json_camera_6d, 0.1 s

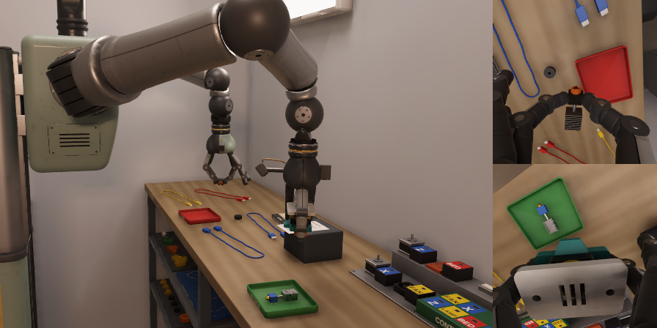R 112 129 980, -2 98 17, 8 -17 98, 72, tips 0 -48 145, 23 79 145, 0 42 147, -23 78 145. L -81 48 1495, -1 99 16, -100 -1 0, 13, tips 0 17 144, 23 -78 145, 0 -14 146, -23 -87 142. Base. Camera 431, 2 -99 -16
{"right": {"position": [0.112, 0.129, 0.980], "rotation": [-0.997, -0.031, 0.075, 0.079, -0.173, 0.982], "gripper": 0.072, "thumb": [0.000, -0.048, 0.145], "index": [0.023, 0.079, 0.145], "middle": [0.000, 0.042, 0.147], "ring": [-0.023, 0.078, 0.145]}, "left": {"position": [-0.081, 0.048, 1.495], "rotation": [0.002, 0.163, -0.987, -1.000, -0.008, -0.004], "gripper": 0.013, "thumb": [0.000, 0.017, 0.144], "index": [0.023, -0.078, 0.145], "middle": [0.000, -0.014, 0.146], "ring": [-0.023, -0.087, 0.142]}, "base": [0.000, 0.000, 0.000]}

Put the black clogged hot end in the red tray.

{"right": {"position": [0.112, 0.128, 0.980], "rotation": [-0.997, -0.031, 0.074, 0.079, -0.173, 0.982], "gripper": 0.058, "thumb": [0.000, -0.037, 0.144], "index": [0.023, 0.078, 0.145], "middle": [0.000, 0.023, 0.144], "ring": [-0.023, 0.078, 0.144]}, "left": {"position": [-0.124, 0.051, 1.499], "rotation": [0.270, 0.161, -0.949, -0.963, 0.028, -0.269], "gripper": 0.000, "thumb": [0.000, 0.007, 0.140], "index": [0.023, -0.078, 0.145], "middle": [0.000, 0.001, 0.140], "ring": [-0.023, -0.089, 0.140]}, "base": [0.000, 0.000, 0.000]}
